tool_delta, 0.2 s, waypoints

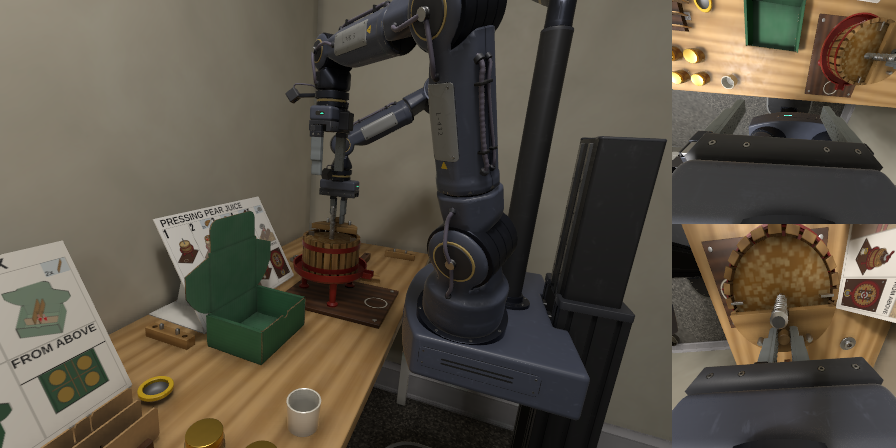R 19 245 1044, 0 100 -1, -93 0 37, 17. L -12 65 758, 0 100 0, 38 0 93, 110. Base. Camera 482, 1 24 97, 100 -6 0

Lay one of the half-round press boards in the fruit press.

R504500504500500500484 L500500500
